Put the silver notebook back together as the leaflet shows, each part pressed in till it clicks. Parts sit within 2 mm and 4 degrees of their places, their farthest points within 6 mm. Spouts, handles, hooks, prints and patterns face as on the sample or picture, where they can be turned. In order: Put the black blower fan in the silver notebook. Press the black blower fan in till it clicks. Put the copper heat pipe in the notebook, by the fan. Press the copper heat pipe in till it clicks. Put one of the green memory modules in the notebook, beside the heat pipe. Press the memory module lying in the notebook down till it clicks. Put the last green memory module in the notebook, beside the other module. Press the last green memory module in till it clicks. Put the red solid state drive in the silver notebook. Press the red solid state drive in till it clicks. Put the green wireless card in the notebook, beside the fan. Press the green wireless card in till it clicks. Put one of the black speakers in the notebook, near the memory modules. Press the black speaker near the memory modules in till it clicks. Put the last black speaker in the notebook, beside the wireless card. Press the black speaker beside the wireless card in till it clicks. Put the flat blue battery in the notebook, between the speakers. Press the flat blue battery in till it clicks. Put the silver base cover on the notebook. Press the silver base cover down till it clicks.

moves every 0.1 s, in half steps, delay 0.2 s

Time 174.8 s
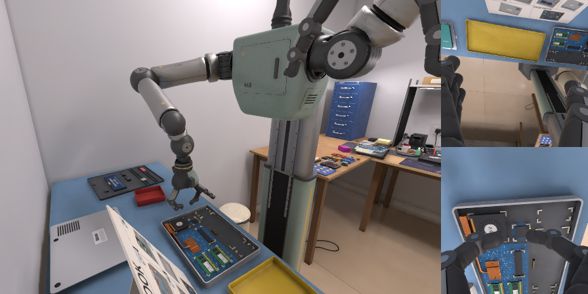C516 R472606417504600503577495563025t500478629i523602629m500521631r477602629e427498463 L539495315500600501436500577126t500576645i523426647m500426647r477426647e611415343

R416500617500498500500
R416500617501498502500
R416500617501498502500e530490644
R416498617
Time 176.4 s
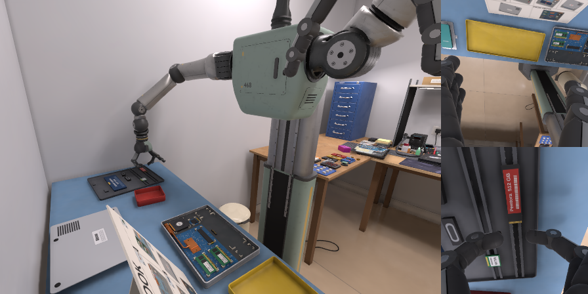C516 R400611516503600502573497568025t500478629i523602629m500521631r477602629e444487542 L539495315500600500436500577126t500576645i523426647m500426647r477426647e610415343

R501504504
R502500499
hold
hold
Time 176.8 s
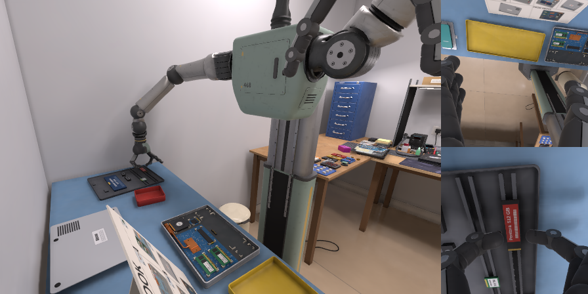C516 R396615522502600502573497568025t500478629i523602629m500521631r477602629e442488540 L539495315500600500437500577126t500576645i523426647m500426647r477426647e610415343

hold
hold
R506498498
R505498496
hold
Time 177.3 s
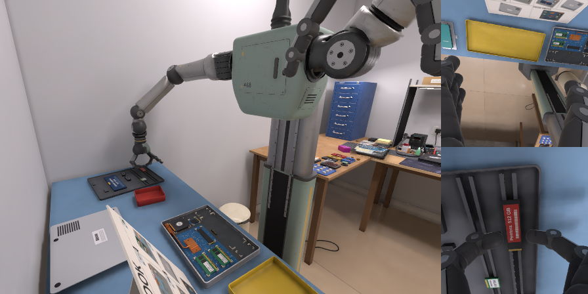C516 R396615521502600502573497568025t500478629i523602629m500521631r477602629e442488540 L539495315500600500436500577126t500576645i523426647m500426647r477426647e610415343

hold
hold
R503502501
R502508499498500501500
R502514499
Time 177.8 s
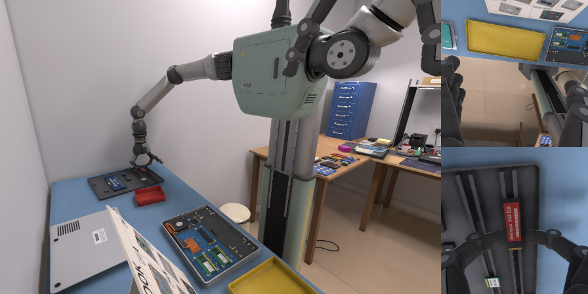C516 R396615521502600502573497568025t500478629i523602629m500521631r477602629e442488540 L539495315500600500436500577126t500576645i523426647m500426647r477426647e610415343

R501516502
R501512502
R502506499
R501502497
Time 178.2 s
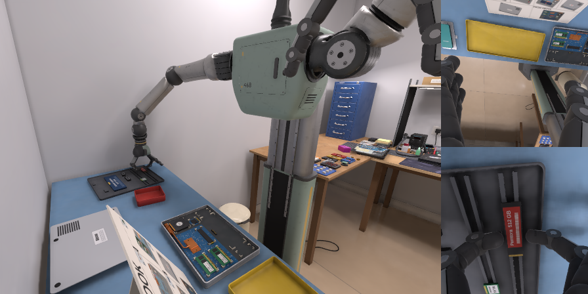C516 R396619521502600502573497568025t500478629i523602629m500521631r477602629e441490539 L539495315500600500436500577126t500576645i523426647m500426647r477426647e610415343

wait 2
Rm500498500
Rt500503500m500494500
hold
Rt500504500m500494500
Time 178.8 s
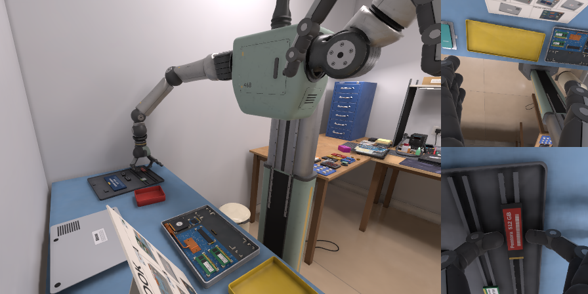C516 R396620521502600501573498568024t500478629i523602629m500520631r477602629e441490538 L539495315500600500436500577126t500576645i523426647m500426647r477426647e610415343

Rt500504500m500494500
Rm500494500
Rt500500499m500497498r500499501
Rt500502498i500494505m500494496r500495505
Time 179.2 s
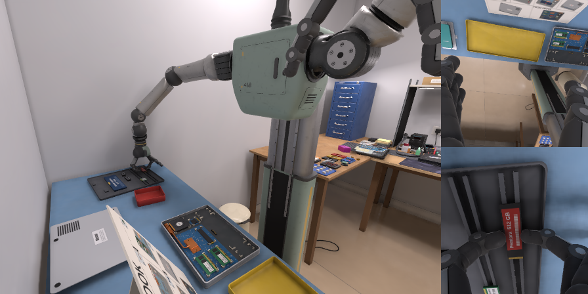C516 R396619521502600501573498568016t500481630i523602629m500515632r477602629e441490538 L539495315500600500436500577126t500576645i523426647m500426647r477426647e610415343

Rt500502497m500495496r500494505
R503496501t500505498i500494505m500494497r500494505
R503490501i500494505r500494505
R502476499i500494505r500497502
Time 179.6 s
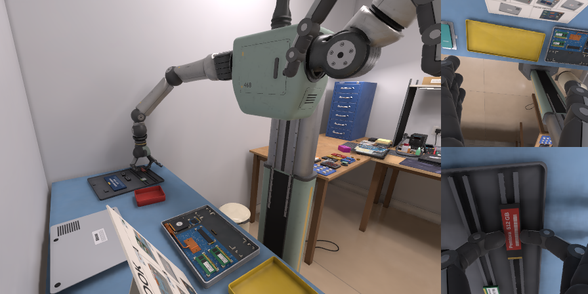C516 R396619521502600501573498568016t500480629i523598633m500513631r477597634e441490538 L539495315500600500436500577126t500576645i523426647m500426647r477426647e610415343

R503464497t500504498i500493505r500498501
R513456489i500496503r500499501
R524452472500502500500i500499501r500497502
R544460444i500499500r500496503
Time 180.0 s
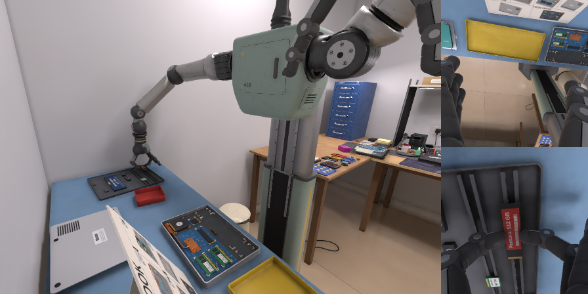C516 R396614521502600502573498568015t500481630i523591639m500514631r477591638e443488540 L539495315501600500436500577126t500576645i523426647m500426647r477426647e610415343

R564472418501502497500i500500499r500498501
R577486400
R582494390501502497500
R584498390501502497500r500498501e464504460
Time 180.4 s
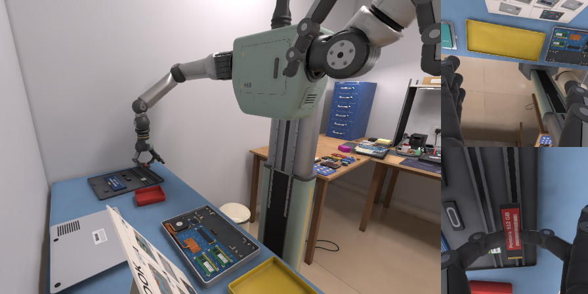C516 R407606507502600502574497567015t500481629i523587641m500514631r477589640e446486544 L539495315500600500436500577126t500576645i523426647m500426647r477426647e610415343

R586498389501502497500
R584498390501502497500r500496502
R586500391501502496500
R586498389501502497500
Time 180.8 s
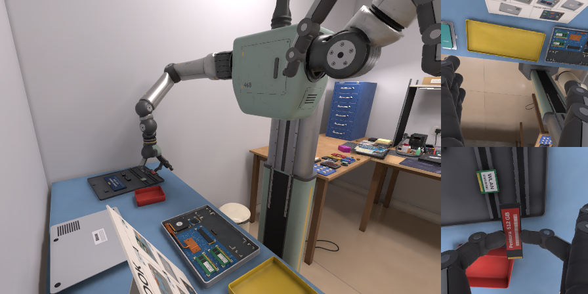C516 R425606483503600503575495566015t500481630i523586642m500514631r477587641e440487537 L539495315501600500436500577126t500576645i523426647m500426647r477426647e610414343

R586500389501504497500r500497502e452522394
R584500390e457522386
R583498392501502497500e467526376
R583498394e477526368
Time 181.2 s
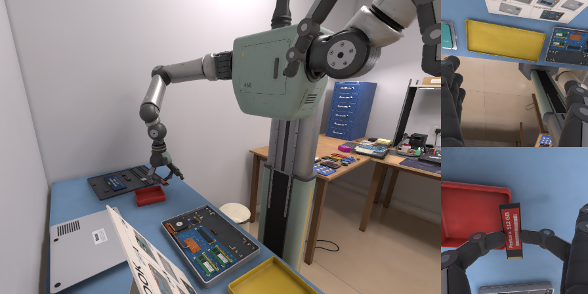C516 R443606458505600504576493565015t500481630i523586642m500514631r477584642e429491518 L539495315500600500436500577126t500576645i523426647m500426647r477426647e610415343

R585498391501502497500r500500499
R584498390501502497500
R585498391501502497500
R586500391501502497500
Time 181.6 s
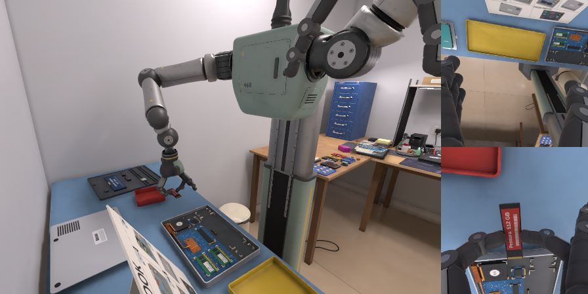C516 R461606434507600506576491564015t500481630i523586642m500514631r477582643e424497489 L539495315500600500437500577126t500576645i523426647m500426647r477426647e610414343

R585502391501502497500e537522366
R583510392499502498500e550524372
R580518395499502498500e560528383
R567530415
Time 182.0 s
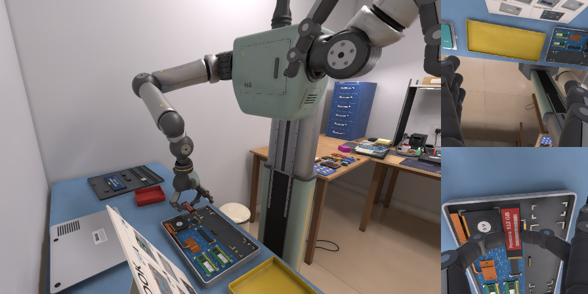C516 R479607410508599507577489563015t500481630i523586642m500514631r477583642e429504459 L539495315500600500437500577126t500576645i523426647m500426647r477426647e610415343

R550532438500502500500
R528524465
R511512488
R500506500
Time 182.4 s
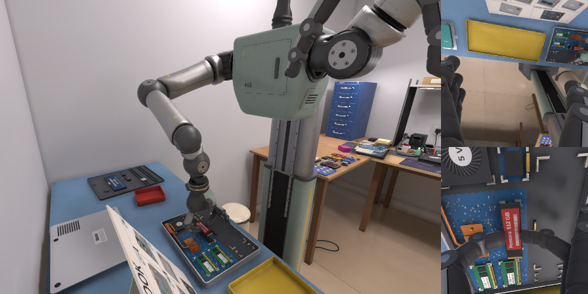C516 R493613392509599508578488561015t500481630i523586642m500514631r477583642e442510438 L540495314500600500436500577126t500576645i523426647m500426647r477426647e610415343

hold
hold
hold
hold
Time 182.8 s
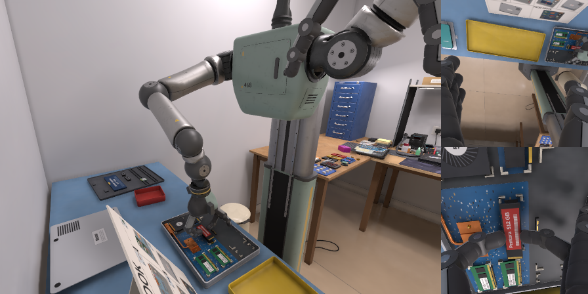C516 R493615392509599507578488561015t500481630i523586642m500514631r477583642e444511436 L539495315500600500437500577126t500576645i523426647m500426647r477426647e610414343

hold
R499498504
R498498507
hold
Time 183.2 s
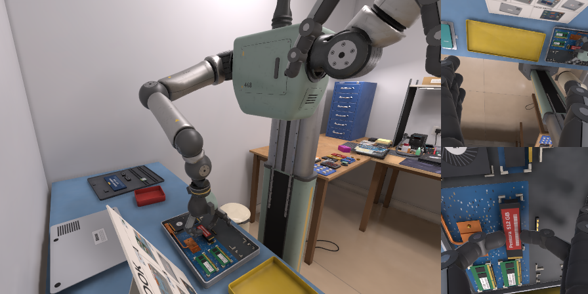C516 R493615391509599507578488561015t500481630i523586642m500514631r477583642e444511436 L540495315500600501436500577126t500576645i523426647m500426647r477426647e610415343

hold
hold
R501502504
R503506503
R503510503
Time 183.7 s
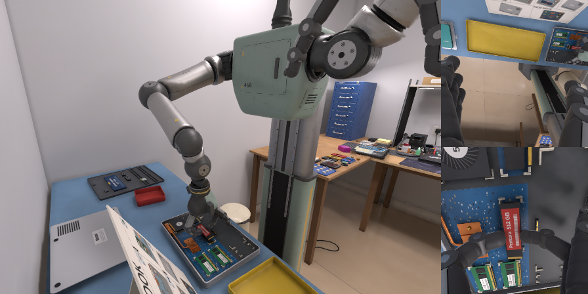C516 R493615392509599507578488561015t500481630i523586642m500514631r477583642e443511437 L539495315500600500437500577126t500576645i523426647m500426647r477426647e610415343

R503512503
R501510504
hold
R501502502
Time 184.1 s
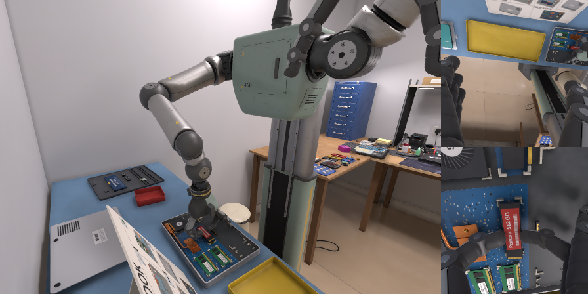C516 R493617392509599507578488561015t500481630i523586642m500514631r477583642e444513437 L539495315500600500436500577126t500576645i523426647m500426647r477426647e610415343

hold
hold
hold
R501500504t500502499i500503498m500496498
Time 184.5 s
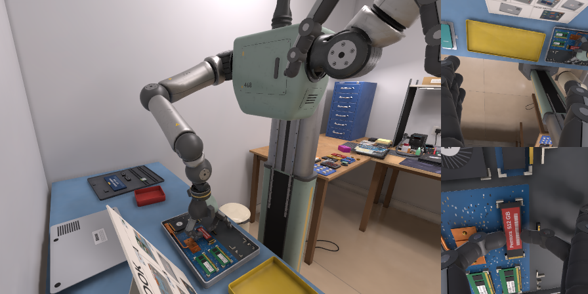C516 R493618392509599507578489561015t500481629i523586642m500514632r477583642e444513437 L539495315500600500437500577126t500576645i523426647m500426647r477426647e610415343

Rt500501500i500501500m500499500
Rt500499500m500501500
hold
R501496502t500498500m500502500
R501488502t500498500m500503500r500501499
R499482503t500497500i500504497m500504500r500506497
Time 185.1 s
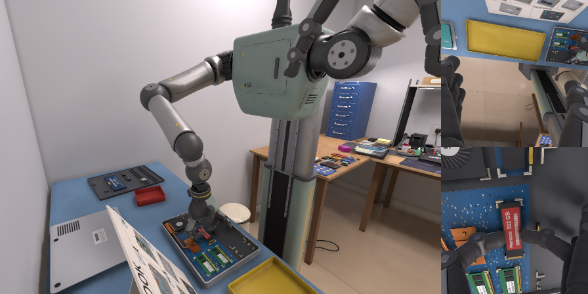C516 R494618392509599507578488561016t500480629i523586642m500515632r477583642e444513437 L539495315500600501436500577126t500576645i523426647m500426647r477426647e610415343

R499482503t500499500i500510493m500503499r500510494
R501488502t500501500i500510493r500511493
Ri500510492r500511493
Ri500506495r500508494
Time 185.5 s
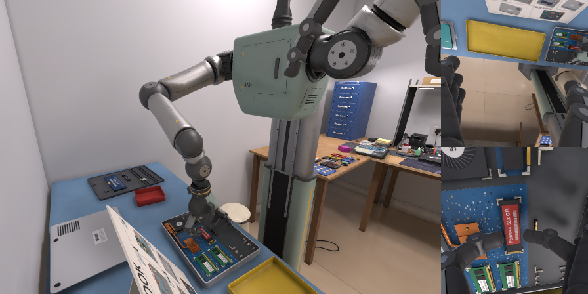C516 R493615392509599507578489561022t500478629i523590639m500518632r477588640e444512437 L539495315500600501436500577126t500576645i523426647m500426647r477426647e610415343

Rr500507495
Rt500502500i500506495m500498500r500505496
R499500504t500505500m500495500
R499502504m500495500
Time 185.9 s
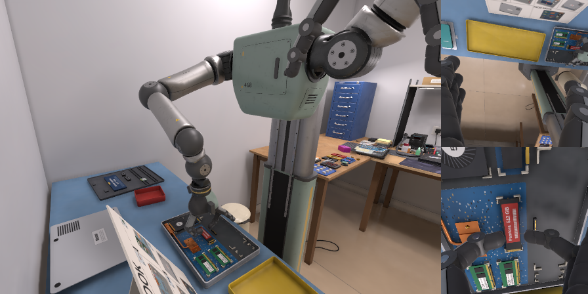C516 R493614392509599507578488561021t500480629i523597634m500519631r477598632e444511437 L539495315500600500436500577126t500576645i523426647m500426647r477426647e610415343

R501502504498500501500t500504500m500495500
R501502504t500503500m500495500
R501504504499500503500t500503500m500495500
R501506504t500503500m500495500
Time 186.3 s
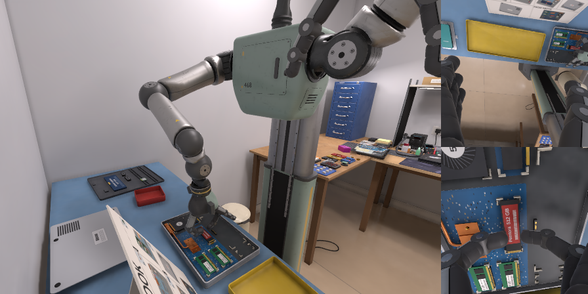C516 R493615392509599507578489561012t500484629i523602629m500514631r477602629e444512437 L539495315500600500436500577126t500576645i523426647m500426647r477426647e610415343

R501508504t500504500m500495500
R499512503498500501500t500504500m500495500
R499520503t500504500m500496500
R499526504t500504500
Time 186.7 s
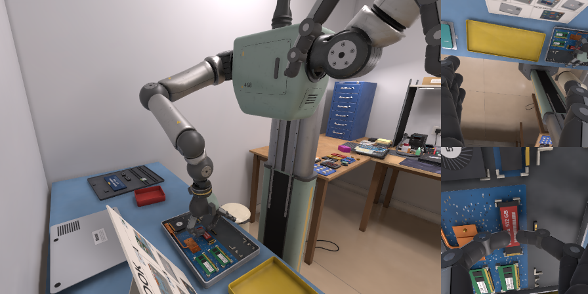C516 R494616393508599506578490561004t500487629i523603629m500508631r477602629e444512437 L540495315500600500436500577126t500576645i523426647m500426647r477426647e610415343

R502532506500500500500m500498500
R503536508
R503536508
Rm500498503
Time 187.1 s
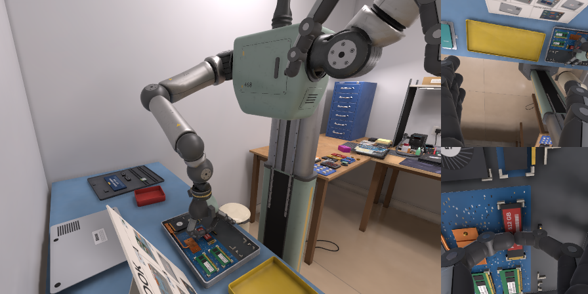C516 R493618392507600505578492561000t500491626i523603629m500506629r477602629e444514437 L540495315500600500437500577126t500576645i523426647m500426647r477426647e610414343

hold
Rm500499504
Rt500492505m500506504
R503526509t500487506m500511505
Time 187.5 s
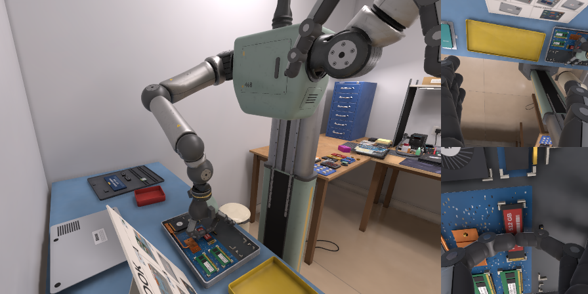C516 R493619392507600505578492562000t500492624i523603629m500507627r477602629e445514437 L540495315500600500436500577126t500576645i523426647m500426647r477426647e610415343

R503516509t500480508m500517506
R503492508t500476510m500522507
R499466509502504499500t500474510m500523507
R485446518501514502500t500478507m500510502
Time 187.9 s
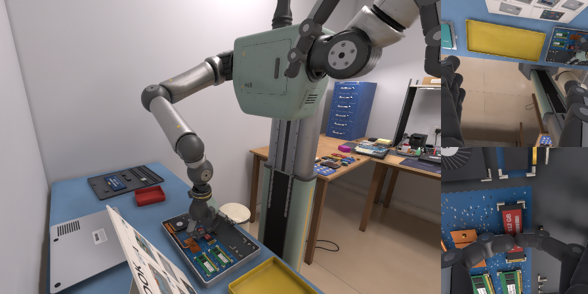C516 R494619392507600505578491562002t500490623i523603629m500509626r477602629e445514437 L540495315500600500436500577126t500576645i523426647m500426647r477426647e610415343

R472438535501528502500t500496500m500498499e463464532
R450456562501552504500t500506497m500493498e450456556
R428476585502572506500t500510497e443462584
R416490598502584506500e445478613
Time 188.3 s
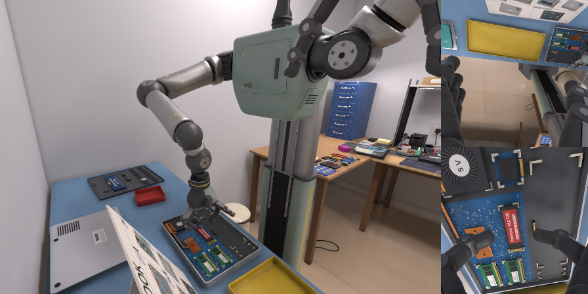C516 R490609396507600505585492552044t500466632i523603629m500528632r477602629e439509441 L539495314500600501436500577126t500576645i523426647m500426647r477426647e610415343

R413498601503588503500
R412500604503590503500
R412500604502590506500
R413500603500590506500
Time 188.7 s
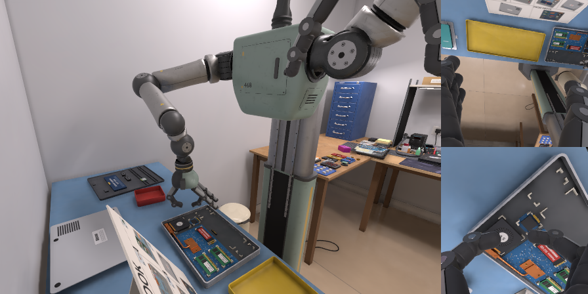C516 R473606416505600503600495494030t500475629i523603629m500523630r477602629e428503465 L539495315500600501437500577126t500576645i523426647m500426647r477426647e610415343

R413500603499588504500
R413500603499588504500
R412500604499590504500
R411500602499588503500
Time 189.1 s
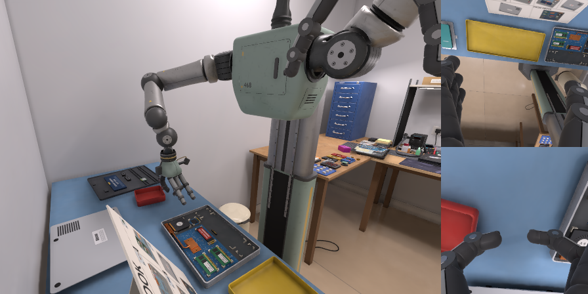C516 R453606438503600501573499432029t500476629i523603629m500522630r477602629e426501498 L539495315500600501436500577126t500576645i523426647m500426647r477426647e610415343

R411500602499590503500
R413500601499590503500
R413500601497588503500
R413510603497588503500
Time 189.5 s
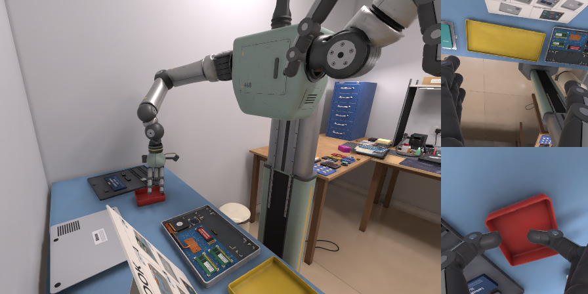C516 R434607461501600500513499401029t500476629i523603629m500522630r477602629e433495524 L539495315500600500436500577126t500576645i523426647m500426647r477426647e610415343

R417520595496584501500
R431528582496572501500
R449532560499554503500
R470524534499532503500
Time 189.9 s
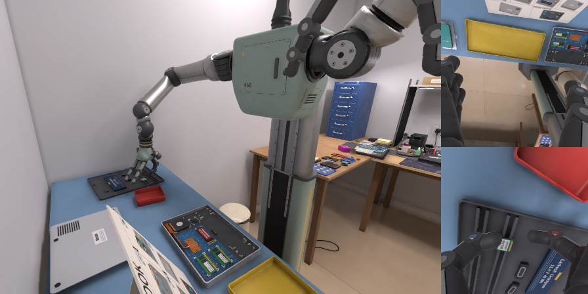C516 R414609482499600498448498415029t500476629i523603629m500522630r477602629e440491537 L539495315500600500436500577126t500576645i523426647m500426647r477426647e610415343

R489512512498512501500
R501504504500502500500
hold
hold
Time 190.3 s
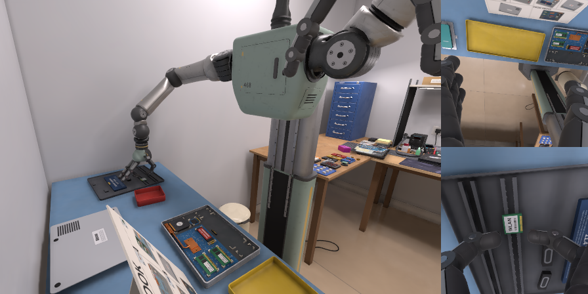C516 R406615491498600497427496432029t500476629i523603629m500522630r477602629e441492538 L539495315500600500436500577126t500576645i523426647m500426647r477426647e610415343

hold
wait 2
R501498497
R503498497
hold
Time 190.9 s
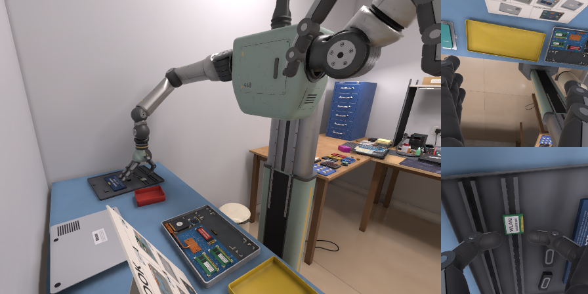C516 R407615491497600497427496432029t500476629i523603629m500522630r477602629e441492538 L539495315500600500437500577126t500576645i523426647m500426647r477426647e610415343

hold
hold
R504504501
R504510501e492500490
R504516499
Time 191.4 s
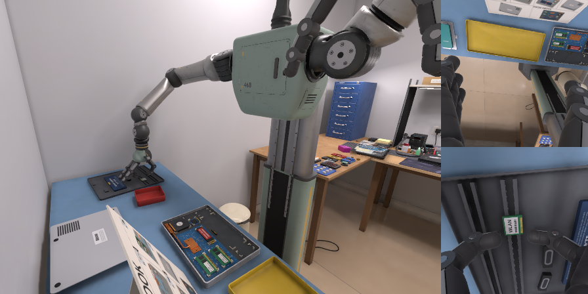C516 R407615491497600497427496432029t500476629i523603629m500522630r477602629e441492538 L539495315500600500436500577126t500576645i523426647m500426647r477426647e610415343

R504518499
R504516501
R503508501
hold
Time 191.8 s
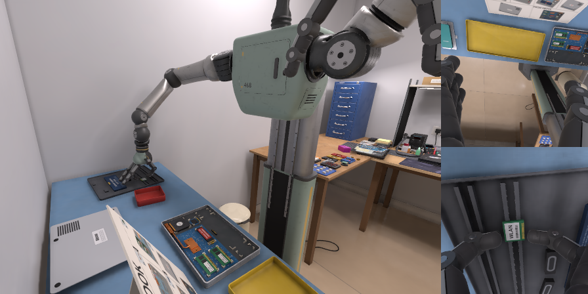C516 R407618491497600497427496432029t500476629i523603629m500522630r477602629e440493536 L539495315500600500436500577126t500576645i523426647m500426647r477426647e610415343

hold
hold
Rt500502500m500497500
Rt500503500m500495500
Rt500503500
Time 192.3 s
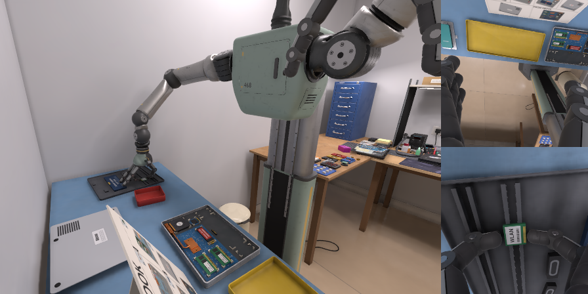C516 R407620491497600497427496432029t500476629i523603629m500522630r477602629e439494535 L539495315500600500436500577126t500576645i523426647m500426647r477426647e610415343

Rt500504500m500495500
Rt500504500m500495500
Rt500501499m500498500
Ri500499501m500497499r500499501
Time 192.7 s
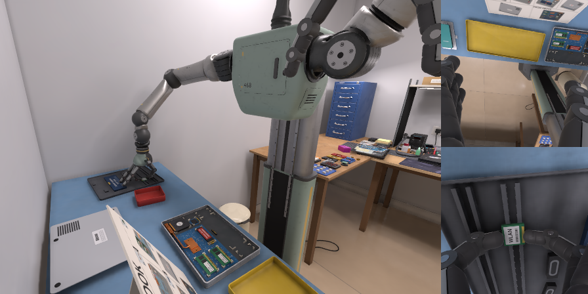C516 R407620491497600497427496432021t500479629i523603629m500517631r477602629e439494535 L539495315500600500436500577126t500576645i523426647m500426647r477426647e610415343

Rt500502498i500496504m500495497r500495504
R502498499i500493506r500494505
R503494501t500503499i500492506m500494498r500494505
R503484501i500493505r500494505
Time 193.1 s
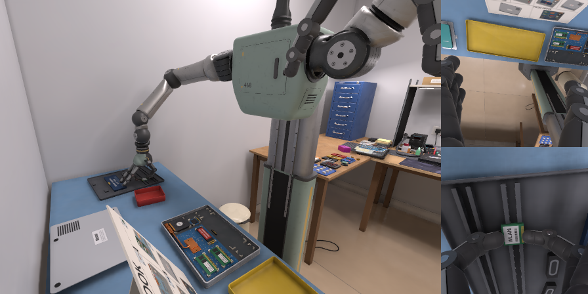C516 R407619491497600497427496432020t500479629i523601631m500516630r477600632e439494535 L539495315500600500436500577126t500576645i523426647m500426647r477426647e610415343

R502470499i500494504r500494505
R506458494500494500500t500504498i500493504r500494504
R514452486502486499500i500493504r500497502
R532456470502468499500i500493504
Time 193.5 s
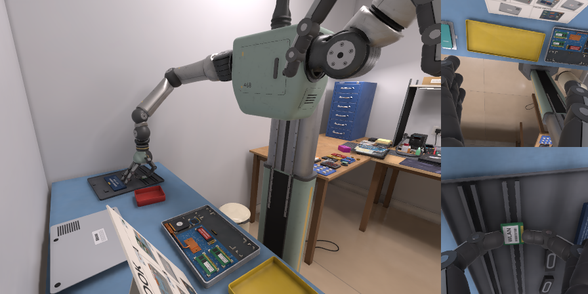C516 R407615490497600497427496432019t500479629i523592637m500516631r477593637e440492537 L539495315500600500436500577126t500576645i523426647m500426647r477426647e610415343

R550466444502442499500i500494503r500497502
R568480427504424499500
R576492420504414499500
R580496414504408499500
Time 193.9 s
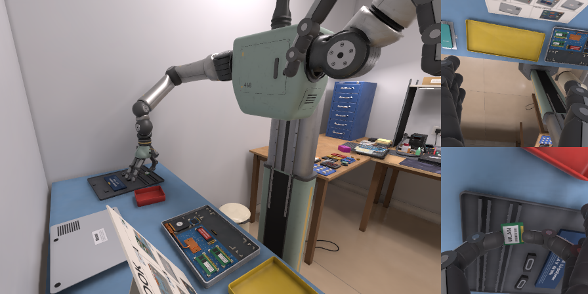C516 R415607482498600498453498412019t500479629i523584642m500516631r477590639e441490538 L539495315500600500436500577126t500576645i523426647m500426647r477426647e610415343

R578498415504410499500e462518435
R580498414503408497500e460518423
R579498417503410497500e464524417
R581500416501410496500e467524408
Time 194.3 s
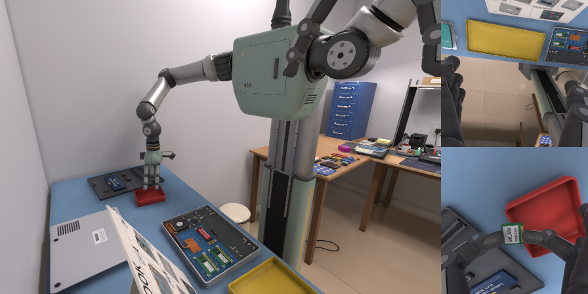C516 R432606463500600500521500402019t500479629i523583642m500516631r477588641e434494527 L539495315501600500436500577126t500576645i523426647m500426647r477426647e610415343

R579500417501410496500
R581498416501408496500
R578498415498410494500
R578500415498410494500
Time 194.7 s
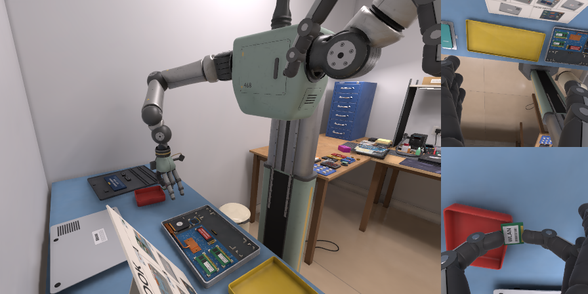C516 R450606445503600502579499439019t500479629i523583642m500516631r477588641e427499508 L539495315500600500437500577126t500576645i523426647m500426647r477426647e610415343

R579500417498410494500e501514372
R579504419498410494500e510510371
R579514417498410494500
R569526427498420494500
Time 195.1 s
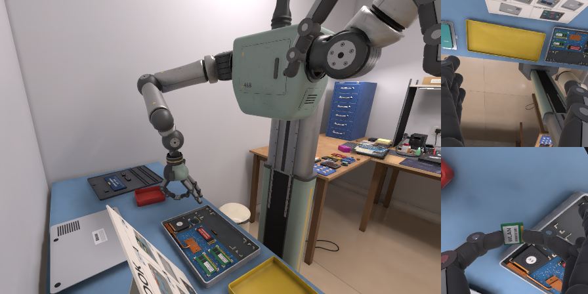C516 R467607426506600504600494504019t500479629i523583642m500516631r477588641e425503482 L539495315500600500436500577126t500576645i523426647m500426647r477426647e610415343

R558534441496434495500
R538530463497456497500
R517518483497478499500
R506508498
